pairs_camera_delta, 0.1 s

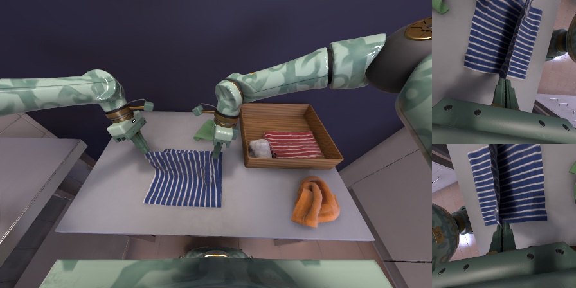R 0 34 489, -21 80 56, 2 -57 82, 2. L -247 19 500, 24 79 56, -4 58 -81, 1. Base. Head 0 52. Camera 1338, 0 -62 -79

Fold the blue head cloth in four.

R: position x=+3 y=+0 z=+31 rotation rx=-0.5 ry=+0.3 rz=+0.4 grip=+4 | L: position x=+3 y=+0 z=+31 rotation rx=-0.5 ry=-0.1 rz=+0.7 grip=-1 | base forward=+0 left=+0 turn_left=+0.0 | head pan=+0.1 tilt=+0.0
